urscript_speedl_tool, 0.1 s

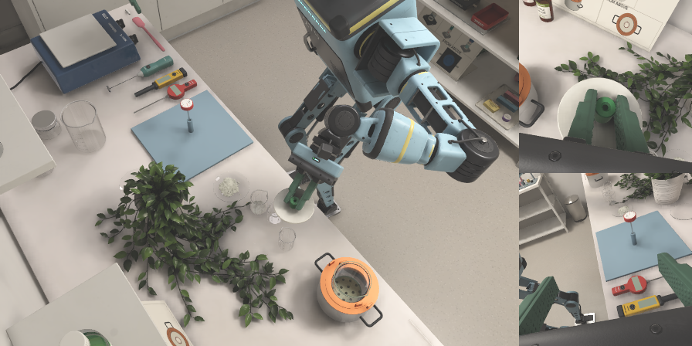R -258 865 1133, 51 44 -74, -84 8 -53, 110. L 113 923 522, -47 58 -66, -82 0 58, 20. Camera 2022, 3 84 54, 100 -4 0

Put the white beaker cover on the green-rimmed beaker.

speedl(in_tool([0.000, 0.000, 0.000, 0.00, 0.00, 0.00]), a=5) # right
rq_move(0) # right
speedl(in_tool([-0.009, -0.222, 0.080, 0.17, -0.01, -0.15]), a=5) # left
rq_move(255) # left
